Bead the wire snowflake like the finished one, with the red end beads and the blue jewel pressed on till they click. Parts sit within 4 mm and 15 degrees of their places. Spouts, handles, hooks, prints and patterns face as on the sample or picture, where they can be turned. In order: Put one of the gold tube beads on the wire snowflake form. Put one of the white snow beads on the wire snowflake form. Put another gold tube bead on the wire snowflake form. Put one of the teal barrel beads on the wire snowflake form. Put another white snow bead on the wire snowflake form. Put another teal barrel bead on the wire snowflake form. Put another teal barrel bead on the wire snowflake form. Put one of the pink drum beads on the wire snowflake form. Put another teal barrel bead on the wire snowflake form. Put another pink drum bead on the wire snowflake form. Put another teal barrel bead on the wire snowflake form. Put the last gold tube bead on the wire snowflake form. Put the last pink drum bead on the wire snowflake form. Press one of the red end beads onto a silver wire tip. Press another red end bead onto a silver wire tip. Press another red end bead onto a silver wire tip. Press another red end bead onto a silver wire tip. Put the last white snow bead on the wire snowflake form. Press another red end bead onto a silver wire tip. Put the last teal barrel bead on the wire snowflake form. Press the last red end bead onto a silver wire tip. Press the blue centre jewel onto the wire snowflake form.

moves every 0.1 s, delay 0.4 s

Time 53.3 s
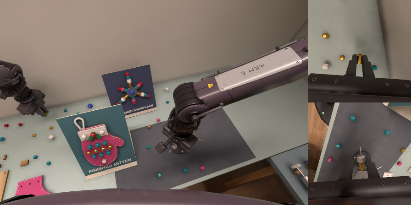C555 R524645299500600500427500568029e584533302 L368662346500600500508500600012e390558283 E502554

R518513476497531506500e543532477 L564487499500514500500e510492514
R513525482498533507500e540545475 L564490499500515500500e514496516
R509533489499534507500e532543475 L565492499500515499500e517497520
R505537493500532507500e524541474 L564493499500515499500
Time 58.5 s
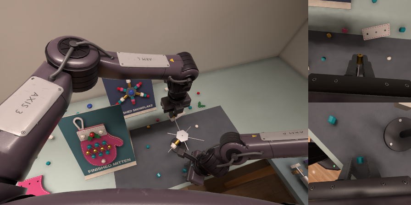C555 R535675283476597508534500594032e617567276 L523651336500600500595500530012e460553309 E502554

L503499486
L504499484
L504499482
L504500482
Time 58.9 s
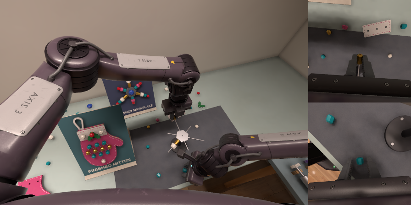C555 R535676283476597509535500594032e617568277 L524651333500600500595500530012e460553309 E502554

L504500483
L503499485
L502499488
L501499491
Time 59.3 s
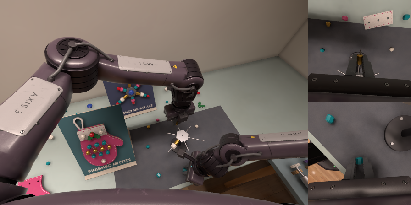C555 R535676283476597509535500594015e617568276 L526651327500600500595500530012e460553309 E502554

L501499494500500500510
hold
hold
hold
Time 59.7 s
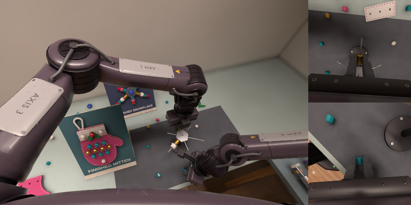C555 R535676283476597509535500594015e617568277 L528651321500600500595500530012e460554309 E502554

hold
hold
hold
hold
